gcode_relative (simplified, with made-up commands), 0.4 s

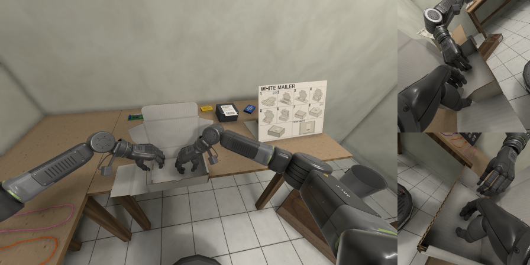R 479 -35 797, 0 0 -100, 5 100 0, 28, tips 16 26 124, 24 71 125, 6 67 124, -10 40 63, -21 39 57. L 487 106 838, 4 -14 -99, -11 98 -15, 36, tips 14 -21 125, 21 -72 125, 4 -72 125, -12 -73 122, -27 -75 109. Base. Head -10 38. Camera 113 -14 1350, 73 -13 -67, -17 -99 1

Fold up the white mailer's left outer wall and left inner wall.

T1 G91 G1 X0.0 Y0.0 Z0.0 A0.0 B0.0 C0.0 S19.5
T1 M100 (thumb) 0.4 3.4 -0.3
T1 M100 (index) -0.3 -1.2 0.5
T1 M100 (middle) 0.0 -1.4 0.2
T1 M100 (ring) -0.4 1.2 -1.7
T1 M100 (little) -0.1 1.0 -0.3
T2 G91 G1 X-26.7 Y56.3 Z43.4 A-9.4 B-0.4 C-1.2 S35.9
